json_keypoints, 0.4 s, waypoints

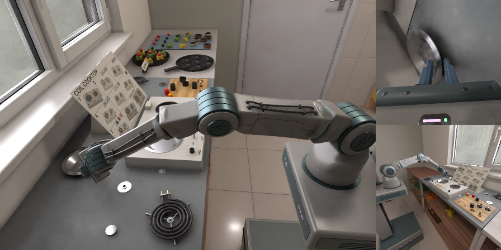R 859 1 24, 55 -44 -70, -56 43 -71, 21. Base. Camera 422 572 668, 11 -79 -60, -99 -10 -4
{"arm": {"points": [793.0, 53.9, 108.9, 870.9, -8.3, 39.0, 847.9, 9.7, 9.6]}, "base": [0.0, 0.0, 0.000]}

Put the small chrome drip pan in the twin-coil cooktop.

{"arm": {"points": [793.5, 53.9, 109.1, 865.7, -3.6, 31.8, 854.4, 5.2, 17.3]}, "base": [0.1, 0.0, 0.000]}
